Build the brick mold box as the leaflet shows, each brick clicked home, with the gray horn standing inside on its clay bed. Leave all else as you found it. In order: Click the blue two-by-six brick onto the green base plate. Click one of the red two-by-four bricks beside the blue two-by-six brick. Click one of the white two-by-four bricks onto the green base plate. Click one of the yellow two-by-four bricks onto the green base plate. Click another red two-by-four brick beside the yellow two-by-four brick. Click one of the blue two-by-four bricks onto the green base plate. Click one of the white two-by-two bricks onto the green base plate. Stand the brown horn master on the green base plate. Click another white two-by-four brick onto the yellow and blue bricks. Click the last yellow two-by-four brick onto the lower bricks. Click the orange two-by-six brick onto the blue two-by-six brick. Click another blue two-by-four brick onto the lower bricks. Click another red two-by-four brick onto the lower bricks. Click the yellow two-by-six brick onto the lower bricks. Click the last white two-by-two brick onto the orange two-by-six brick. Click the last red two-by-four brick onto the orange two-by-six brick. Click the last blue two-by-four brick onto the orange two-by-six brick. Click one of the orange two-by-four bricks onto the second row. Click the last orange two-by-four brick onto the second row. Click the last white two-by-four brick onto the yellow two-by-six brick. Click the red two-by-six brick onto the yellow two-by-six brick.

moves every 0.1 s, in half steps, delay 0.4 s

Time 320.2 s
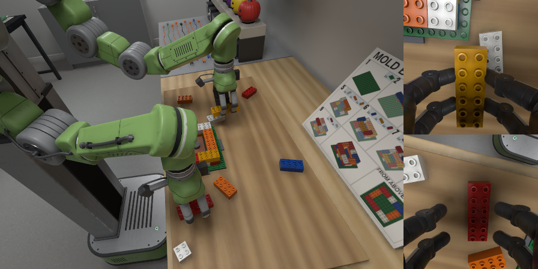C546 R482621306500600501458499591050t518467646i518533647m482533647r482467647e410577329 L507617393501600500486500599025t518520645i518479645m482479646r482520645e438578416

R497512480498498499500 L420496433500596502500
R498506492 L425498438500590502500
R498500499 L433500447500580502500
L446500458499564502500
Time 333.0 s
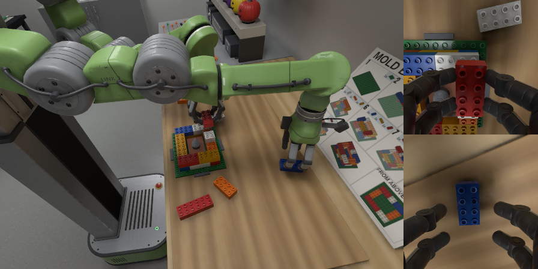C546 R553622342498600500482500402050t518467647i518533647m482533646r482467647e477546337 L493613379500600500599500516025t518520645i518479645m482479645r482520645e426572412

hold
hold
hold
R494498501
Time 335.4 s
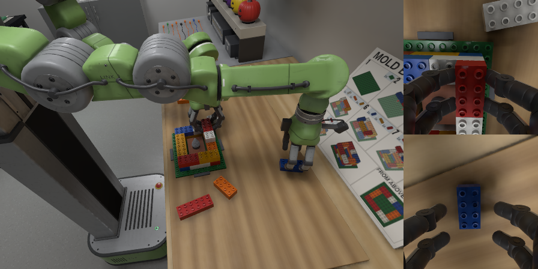C546 R554623342500600500483500401050t518467647i518533647m482533646r482467647e478546337 L493622378500600500599500517024t518520645i518479645m482479645r482520645e426576412

R502506500 L494518501t500476489i500535483m500535483r500465482
R504512499 L496506501t500491497i500513496m500513496r500487496
R504512501 L498502500t500501500i500500501m500500501r500499500
R502504501 L496502501t500501500i500499500m500499500r500501500
R496500501 L496496501t500502500r500502500
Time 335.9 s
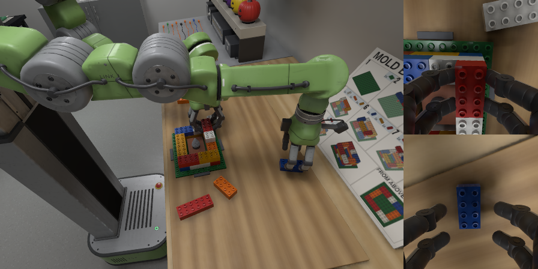C546 R554623342500600500483500401050t518467647i518533647m482533646r482467647e478546337 L493622378500600500599500517024t518520645i518479645m482479645r482520645e426577412

L496490501t500502500i500499500m500499500r500502500
L496486501t500506500i500495500m500495500r500506500
L497484503500498498500t500511501i500490501m500490501r500511501
L491484515500490500500t500509501m500492501r500509501
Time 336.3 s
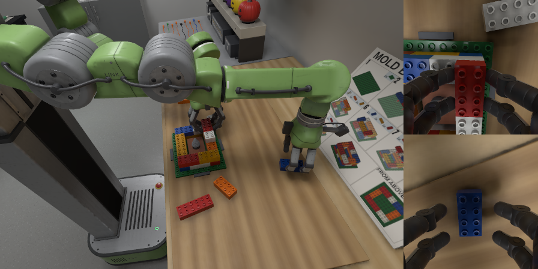C546 R555625342500600500483500401050t518467647i518533647m482533646r482467647e480546337 L493621378499600500599501517029t518522645i518477646m482477646r482522646e426576412

L485482531500478500500i500495501
L474486560500458500500i500498500m500498500
Re496516501 L462496588500440500500e453504543
L452506607500426500500e440508550
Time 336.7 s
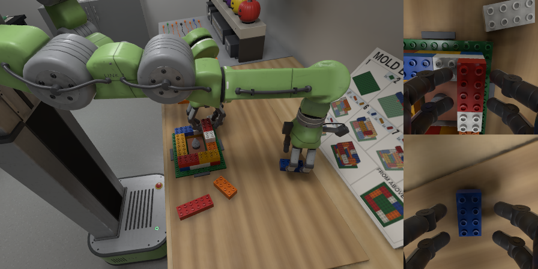C546 R555625342500600500483500401050t518467647i518533647m482533646r482467647e479546337 L493619379499600500598501518043t518530646i518471646m482471646r482529646e426575412

L449512618502416500500e434512549
L447516620502414501500e434516543
L447518618500416502500e438516534
L451518609500420502500
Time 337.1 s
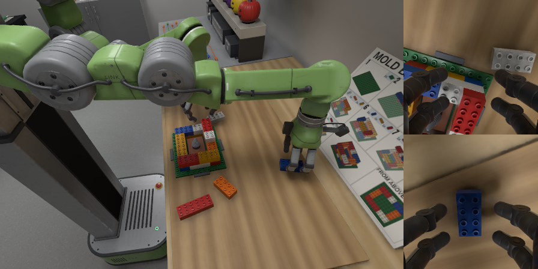C546 R555625342500600500483500401050t518467647i518533647m482533646r482467647e479547337 L487617393500600500586500550050t518533646i518467647m482467646r482532647e419576418

L457518599502428501500
L464518579502442501500e465506509
L472518561502456501500
L482518537502474501500
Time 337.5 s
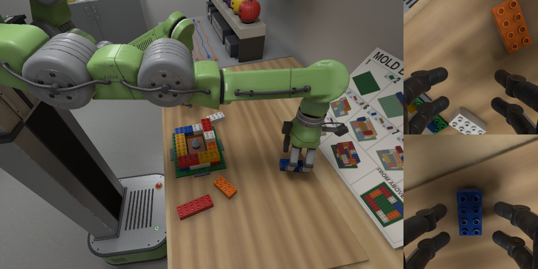C546 R555625342500600500483500401050t518467647i518533647m482533646r482467647e479548337 L476620417500600499541501591050t518533646i518467647m482467646r482532647e404579428

L491516521502486501500
L496508507
hold
hold
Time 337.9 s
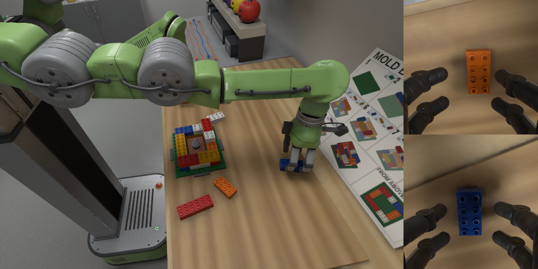C546 R555625342500600500483500401050t518467647i518533647m482533646r482467647e479548337 L470624433500600499504501600050t518533646i518467647m482467646r482532647e396582430

hold
hold
R496498499
hold
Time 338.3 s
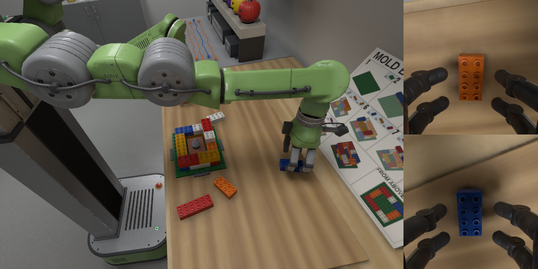C546 R555625342500600500483500401050t518467647i518533647m482533646r482467647e479548337 L469625434500600500500500600050t518533646i518467647m482467646r482532647e395583430

hold
R498522500t500506500i500494500m500495500r500506500
R498542500t500511500i500488500m500489500r500511500
R496534501t500512500i500487500m500488500r500512500
Rt500507500i500492500m500492500r500507500
Rt500509497i500486495m500487496r500513496
Rt500521491i500469485m500471487r500530486
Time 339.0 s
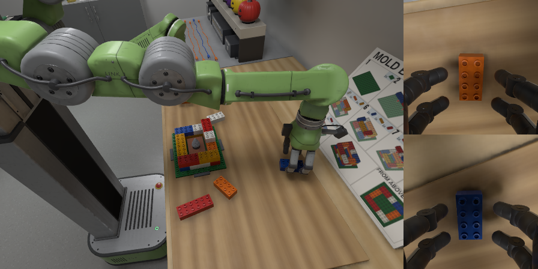C546 R555629342499600500483500401045t518470647i518531647m482531647r482470647e480547337 L469625434500600500500500600050t518533646i518467647m482467646r482532647e395583430

Rt500532482i500455472m500457474r500544473
Rt500532482m500457474r500544473
R496488501t501532482i500455471m500457473r500544473
R494476501m500456473
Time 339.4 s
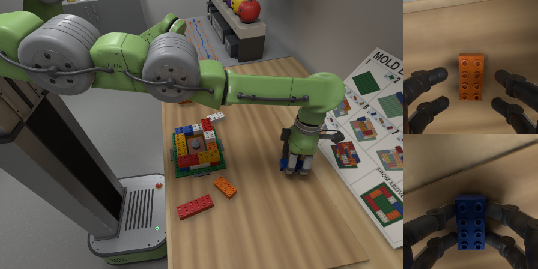C546 R555632342500600500483500401028t518478647i518522647m482522647r482478647e481546337 L469625434500600500500500600050t518533646i518467647m482467646r482532647e395583430

R482468502500508500500i500454471
R464468505500518500500t500531483e457558500
R440470509500532500500
R419474514498544500500
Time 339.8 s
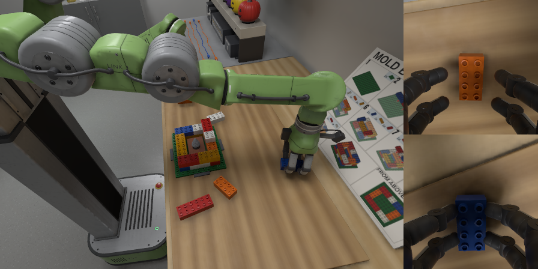C546 R555630342500600500483500401024t518481645i518521646m482521645r482480645e481546337 L469625434500600500500500600050t518533646i518467647m482467646r482532647e395583430

R400474519499558502500 L498500500
R385470525500568502500
R375470527500574502500
R372472526501576504500
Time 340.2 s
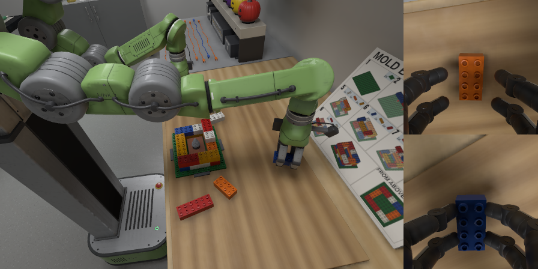C546 R547624344501600500466501406024t518481645i518521646m482521645r482480645e472557337 L469625434500600500500500600050t518533646i518467647m482467646r482532647e395582430

R380470524501574504500
R390470523500566506500
R408478519500556506500
R429492513499544504500
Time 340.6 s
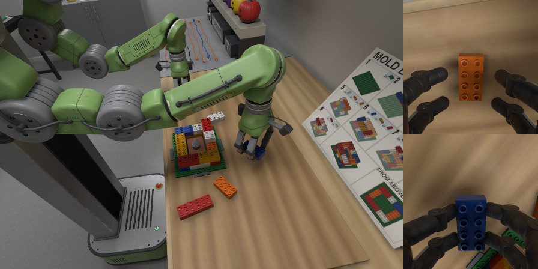C546 R523618349502600500426502433024t518481645i518521646m482521645r482480645e450571338 L469625434500600500500500600050t518533646i518467647m482467646r482532647e395583430

R453502510501530504500
R472508505501516504500
R486506503500508502500
hold
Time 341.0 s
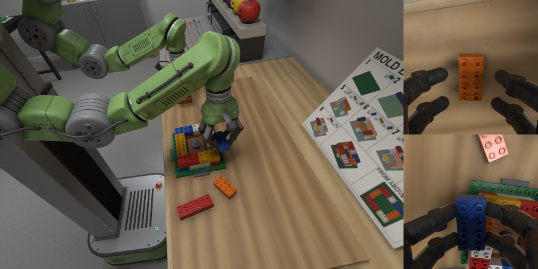C546 R502612353502600500404502472024t518481645i518521646m482521645r482480645e431575338 L469625434500600500500500600050t518533646i518467647m482467646r482532647e395583430

R496500501
R498500499499500502500
Re491468498
R498498500
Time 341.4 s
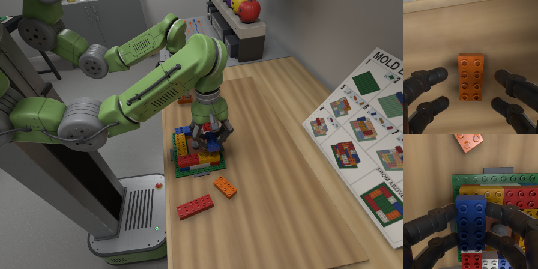C546 R497613354501600500401501483024t518481645i518521646m482521645r482480645e426577338 L469625434500600500500500600050t518533646i518467647m482467646r482532647e395583430

Re489474497
Re489474497
Re489474497
R500500500
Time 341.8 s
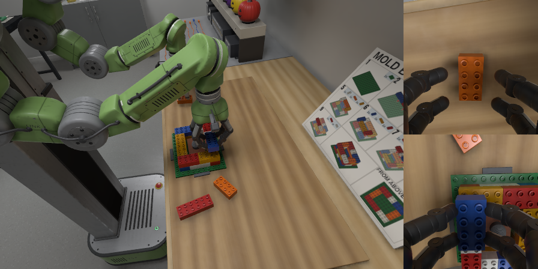C546 R497613354500600500401500483024t518481645i518521646m482521645r482480645e426576338 L469625434500600500500500600050t518533646i518467647m482467646r482532647e395583430

hold
hold
Re489474497
Re489474497
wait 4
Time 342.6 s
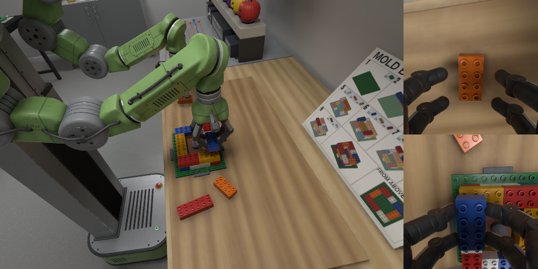C546 R497614354500600500401500483024t518481645i518521646m482521645r482480645e426576338 L469625434500600500500500600050t518533646i518467647m482467646r482532647e395583430

hold
R500514498
R500528498500498500500e496512499
R500530498e496510499
R498522500
R496514501
R498510500
R498516500
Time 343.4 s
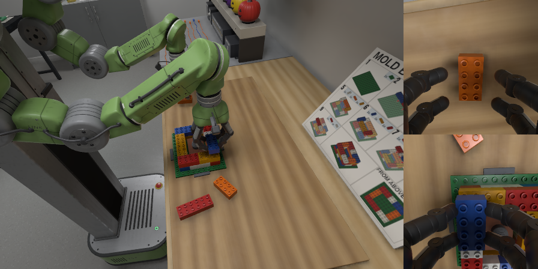C546 R497617354499600500402499482024t518481645i518521646m482521645r482480645e426578338 L469625434500600500500500600050t518533646i518467647m482467646r482532647e395583430

R496524499
R496532499
R496538499
R495534497
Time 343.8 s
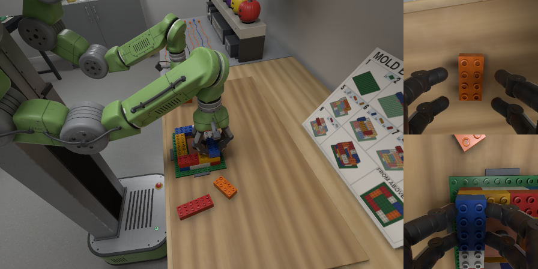C546 R497620354499600500402499482024t518481645i518521646m482521645r482480645e425579338 L469625434500600500500500600050t518533646i518467647m482467646r482532647e395583430

hold
hold
R498518499t500524489i500464482m500465483r500535483 L502526500500498500500t500498500i500503500m500503500r500497500
R498506499t500509497i500486496m500487496r500513496 L500548500t500492500i500508500m500508500r500492500
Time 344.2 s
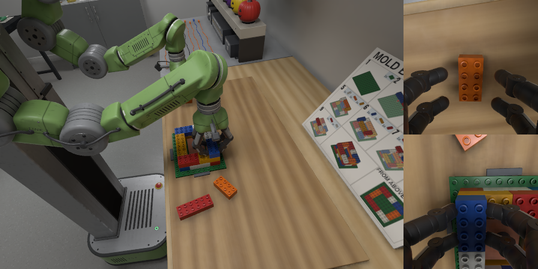C546 R497621354501600500402501482024t518481645i518521645m482521645r482480645e425581338 L469625434500600500500500600050t518533646i518467647m482467646r482532647e395583430

R500504498t500499500i500500501m500500501r500501500 L500538500t500489500i500512500m500512500r500488500
R500502498t500499500i500501500m500501500r500499500 L500514500t500489500i500512500m500512500r500488500
R498496499t500498500r500498500 Lt500497500i500506499m500506499r500494499
R497490497500498500500t500498500i500500499m500500499r500498500 Lt500487495i500521492m500521492r500479492
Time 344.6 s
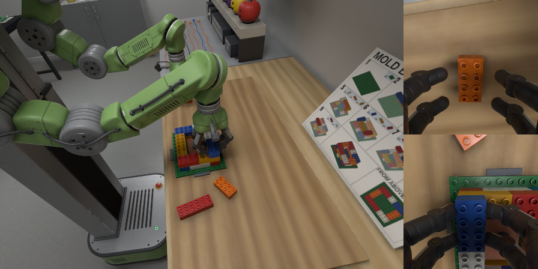C546 R497621354501600500402501482024t518481645i518521645m482520645r482480645e425581338 L469626435500600500500500600050t518533646i518467647m482467646r482532647e395584430

R501482487500492500500t500494500i500505500m500504500r500494500 Lt500474488i500537480m500537480r500463480
R505478472500486498500t500490501i500510500m500510501r500489501 L498496499t500466482i500545471m500546471r500454470
R512486448500472500500i500510500r500491501 L498486499i500544472m500544472
R518494423500458500500i500506500 L500476498i500544473m500544473r500455472
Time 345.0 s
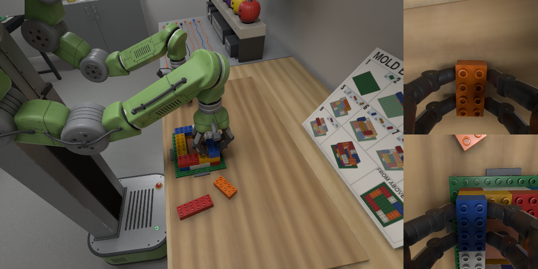C546 R497621354499600500402499482029t518479645i518524646m482523646r482478645e426580338 L469632435500600500499500600029t518522646i518477647m482477647r482522647e394586430

R521498412500452500500 L501468487t501469483
R520504415500454498500 L505464470500498500500
R517516428500462498500 L510460442500494500500
R511526446500470498500 L517460418500492500500e529478493
